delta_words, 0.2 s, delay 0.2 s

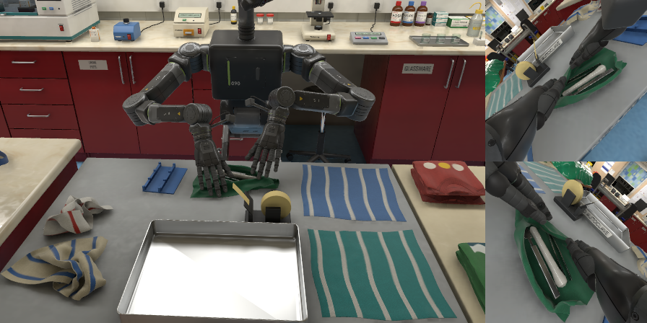R -90 729 1118, 7 100 2, 26 0 -97, 30, tips 56 104 74, 27 144 97, 5 154 102, -18 145 97, -40 123 85. L 68 693 1166, -6 100 3, 30 -1 95, 28, tips 56 -104 74, 27 -143 97, 4 -151 106, -18 -144 98, -40 -123 85. Base. Camera 1520, 0 51 86, 100 0 0

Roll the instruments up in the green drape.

R right 0 tipaway 0 close 1t499500500i500500499m499498501r500500500l500499501 L left 7 down 24 near 6 ccw 1 open 1t500500500i501500500m500497495r500500500 B500500500
